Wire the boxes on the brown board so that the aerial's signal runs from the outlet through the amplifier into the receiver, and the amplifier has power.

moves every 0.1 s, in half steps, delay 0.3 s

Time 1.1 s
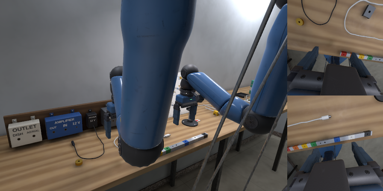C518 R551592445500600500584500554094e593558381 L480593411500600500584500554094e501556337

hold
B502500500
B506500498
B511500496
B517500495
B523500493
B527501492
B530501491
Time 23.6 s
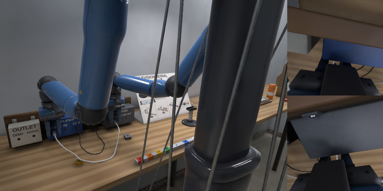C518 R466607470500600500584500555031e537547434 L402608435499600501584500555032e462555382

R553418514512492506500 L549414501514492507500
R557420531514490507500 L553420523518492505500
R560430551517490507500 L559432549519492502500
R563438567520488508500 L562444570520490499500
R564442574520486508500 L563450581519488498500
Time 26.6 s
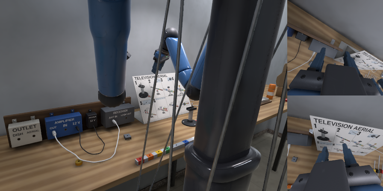C518 R521545518476586544562479575043e561552443 L460545490492588547561467572055e474549406

B497489504
B496486505
R505500502 B494483506
B493479508
B493475509
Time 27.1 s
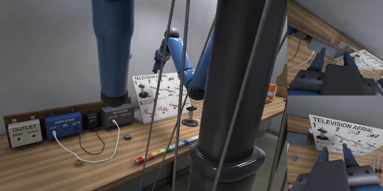C518 R522545518476587544561479576043e563552444 L462545490492588547560466573055e476549405

B492473510
B491470511
B490467512
B489464513
B488462514
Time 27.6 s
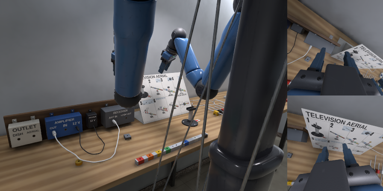C518 R531545520474587543559479578043e574552447 L472545490490588547558467575055e488549406

B488459515
B487457516
B487455517
B486453517
B486451517
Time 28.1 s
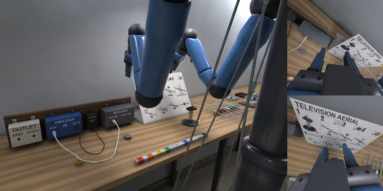C518 R545545523472586542555479581043e591552452 L488545490488588546553467578055e507549407

B485450518
B485449519
B484448519
B484448519
B485448519
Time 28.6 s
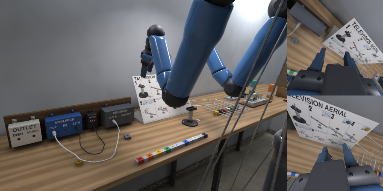C518 R562545529469587539549479585043e612552461 L507545492485588545548467581055e532549410

B485447520
B484446520
B484447519
B485448519
B485449519
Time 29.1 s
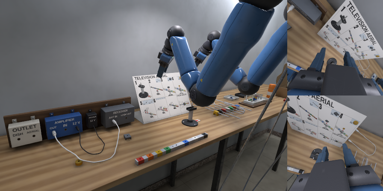C518 R580545536466586537542479588043e635552472 L528545495481588544542467584055e559549415

L499500498 B485450518
B485451518
B486453517
B486454517
B487456516
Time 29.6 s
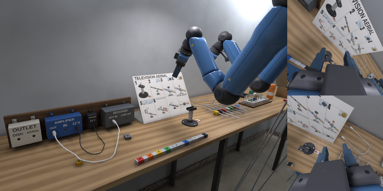C518 R598545545464586534536479591043e657552485 L549545500478588543536467587055e585549423

B488458515
B488461514
B489463514
B490466513
B491469511
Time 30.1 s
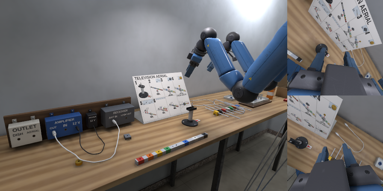C518 R612545553461586532530479593043e675552497 L566545505475588541530467589055e607549431

B491472510
B492475509
B493478508
B494482507
B495485506
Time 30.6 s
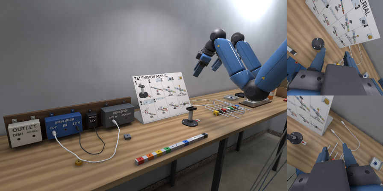C518 R622545560460586530526479594043e688552507 L578545510473588540526467591055e624549437

B496488504
B498492503
B499496502
B500497502
B500492504
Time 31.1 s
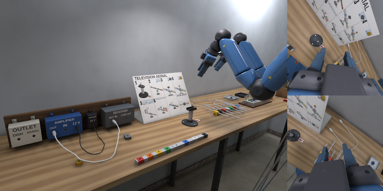C518 R627545563459586529524479595043e695552512 L584545512473588539524467591055e632549441

B501482510
B501471516
B501462520
B502455524
B503450528
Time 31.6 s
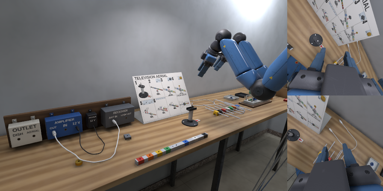C518 R626545564459587529522478595043e696552516 L585546512472588539522466592055e635549443

B503446530
B503445531
B503447530
B503449529
B502453526
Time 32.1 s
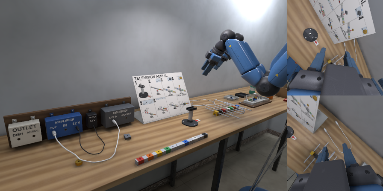C518 R630545579456586524512479597043e703552536 L594545524468588536512467593055e649549457

B502459523
B502468518
B501477513
B500487508
hold
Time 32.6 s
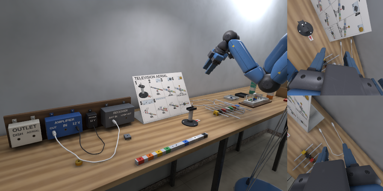C518 R631545593454586519502479598043e708552558 L600545534464588532503467594055e662549474

hold
hold
hold
hold
hold
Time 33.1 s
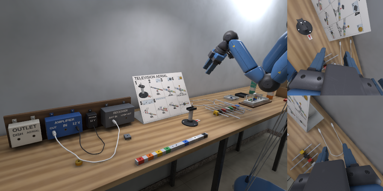C518 R630545595453587519500479598043e709552563 L601545535464588531501467594055e665549478

hold
hold
hold
R479508501502496495500 L502508519499494494500
R456522510503492488500 L505518544498488486500
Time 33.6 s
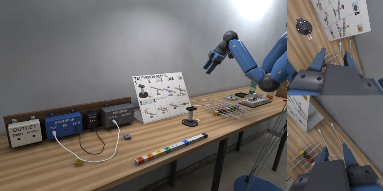C518 R630545595453587519500479598043e709552563 L601545536464588531501467594055e665549478

R430536520503488483500 L507526574496482478500
R411546527503486479500 L508534591493478472500
R402548527504484476500 L507528576495482476500
R400546523504482476500 L504518547497488484500
R407542520502482477500 L502506519
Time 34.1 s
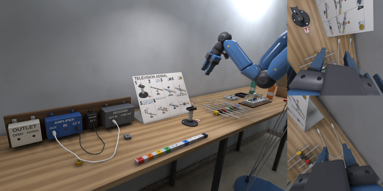C518 R619551598461591517491477597043e702549565 L602550547472593526487470594055e663546485

R415538516501482479500
R427532515501486484500
R444526513501490488500 L502500499
R467516509501494493500
hold
